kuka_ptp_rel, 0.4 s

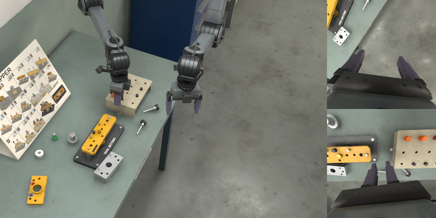R joints -25 7 -15 115 7 -89 -60, 273 -185 139, 1 0 -100, -94 35 -1, 25. L joints 20 -8 -27 90 6 -112 22, 490 29 293, 0 0 -100, 0 100 0, 94. Torso joints 710. Base. Camera 1592 -303 1461, -68 16 -72, 14 99 8

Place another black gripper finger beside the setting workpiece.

R: PTP_REL {A1 -0.24, A2 11.50, A3 -20.27, A4 2.10, A5 7.68, A6 3.12, A7 21.01}
